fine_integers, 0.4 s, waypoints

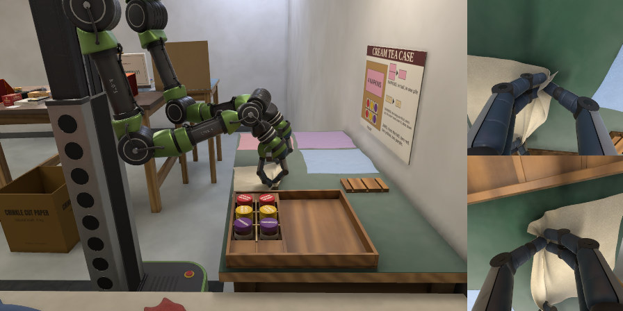R 535 -147 31, -1 -1 -100, -100 9 1, 0, tips 0 -6 142, 12 7 144, -12 6 144. L 570 34 36, 0 0 -100, 100 6 0, 0, tips 0 4 141, 12 -6 144, -12 -7 145. Base. Camera 481 -1097 487, -7 93 -35, 100 5 -5
53465,-14738,3076,21098,-23124,52,0,0,-580,14157,1152,664,14379,-1151,649,14446,56970,3445,3578,-21482,-22875,39,0,0,420,14120,1151,-642,14429,-1152,-666,14451,0,0,0

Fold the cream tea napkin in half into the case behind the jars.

55219,-14764,2083,21109,-23144,84,0,0,677,13502,1152,-236,13926,-1151,-483,13917,59128,3420,2151,-21503,-22895,-3,0,0,-852,13429,1151,442,13914,-1152,495,13926,1,-1,3
